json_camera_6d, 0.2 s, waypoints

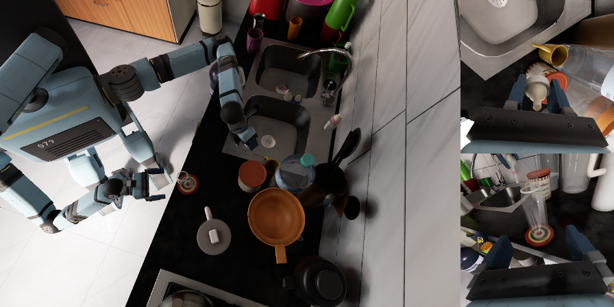R -272 119 906, 97 -7 23, 16 91 -37, 94. L 74 -43 877, 39 51 76, 54 55 -64, 39. Camera 1871, 1 -38 -92
{"right": {"position": [-0.272, 0.119, 0.906], "rotation": [0.188, -0.400, -0.897, 0.157, 0.914, -0.375], "gripper": 0.094}, "left": {"position": [0.074, -0.043, 0.877], "rotation": [0.749, -0.660, 0.064, 0.538, 0.548, -0.641], "gripper": 0.039}}

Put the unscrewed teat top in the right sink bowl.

{"right": {"position": [-0.318, 0.114, 0.871], "rotation": [0.403, -0.411, -0.818, 0.160, 0.912, -0.379], "gripper": 0.094}, "left": {"position": [0.160, -0.070, 0.926], "rotation": [0.747, -0.663, 0.060, 0.535, 0.545, -0.645], "gripper": 0.029}}
